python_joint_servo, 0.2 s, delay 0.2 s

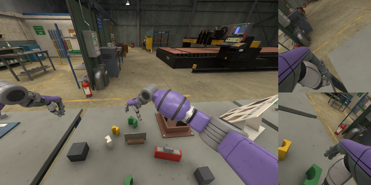R joints 85 22 -61 80 59 -65 4, 600 -6 99, 0 0 -100, 72 70 0, 96, tips 15 -10 124, 23 103 125, 7 105 125, -10 40 66. L joints 78 67 -46 94 66 -67 20, 560 380 169, 0 0 -100, -100 4 0, 0, tips 15 -44 124, 24 -53 126, 6 -51 125, -10 -41 60. Torso joints 459. Base. Head -5 31. Camera 163 -8 520, 86 -7 -51, -8 -100 0
right.servo_j([1.484, 0.381, -1.061, 1.391, 1.024, -1.130, 0.074])
right.gripper.move(0.096)
right.move_thumb(0.015, -0.010, 0.124)
right.move_index(0.023, 0.103, 0.125)
right.move_middle(0.007, 0.105, 0.125)
right.move_ring(-0.010, 0.040, 0.066)
left.servo_j([1.354, 1.173, -0.802, 1.646, 1.144, -1.170, 0.346])
left.gripper.move(0.000)
left.move_thumb(0.015, -0.044, 0.124)
left.move_index(0.024, -0.053, 0.126)
left.move_middle(0.006, -0.051, 0.125)
left.move_ring(-0.010, -0.041, 0.060)
torso.move(0.459)
base.move(0.000, 0.000, 0.000)
head.move(-0.083, 0.539)

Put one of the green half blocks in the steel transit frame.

right.servo_j([1.427, 0.369, -1.080, 1.380, 0.971, -1.075, 0.089])
right.gripper.move(0.082)
right.move_thumb(0.015, -0.004, 0.125)
right.move_index(0.023, 0.092, 0.126)
right.move_middle(0.007, 0.093, 0.125)
left.move_thumb(0.016, -0.047, 0.123)
left.move_index(0.023, -0.051, 0.125)
left.move_middle(0.006, -0.049, 0.124)
left.move_ring(-0.010, -0.042, 0.060)
